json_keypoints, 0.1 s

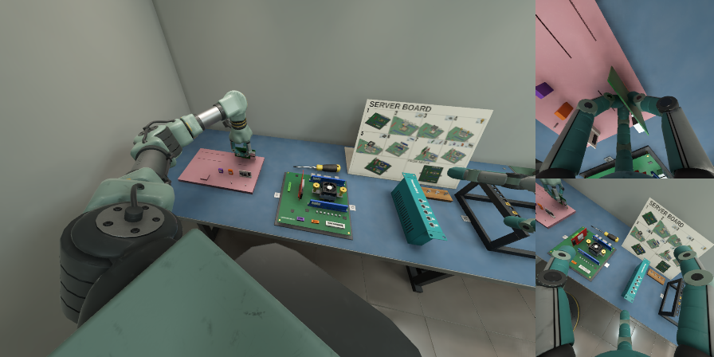R 456 -130 372, 60 53 -60, 60 -79 -11, 142, tips 0 -82 147, 71 41 147, -71 41 147. L 509 513 51, 6 3 -100, 90 42 7, 2, tips 0 12 145, 4 -5 143, -5 -5 143. Base. Head 38 48. Camera 88 50 575, 52 41 -75, 61 -79 0
{"right": {"points": [384.8, -193.7, 444.2, 407.5, -65.4, 381.0, 505.0, -193.6, 363.4], "thumb": [0.0, -81.8, 146.7], "index": [70.7, 40.8, 146.7], "middle": [-70.7, 40.8, 146.7]}, "left": {"points": [501.6, 508.7, 170.7, 519.0, 517.4, 51.8, 499.5, 508.2, 50.2], "thumb": [0.0, 12.3, 145.3], "index": [4.2, -5.4, 142.9], "middle": [-5.0, -5.3, 143.3]}, "base": [0.0, 0.0, 0.000], "head": [0.659, 0.841]}

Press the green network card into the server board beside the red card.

{"right": {"points": [384.4, -194.1, 444.2, 407.2, -65.7, 381.2, 504.7, -194.0, 363.5]}, "left": {"points": [496.5, 494.0, 194.3, 538.2, 516.8, 79.1, 478.7, 485.0, 71.2], "thumb": [0.0, -24.5, 115.2], "index": [-31.7, 17.7, 98.8], "middle": [30.8, 17.9, 99.2]}}
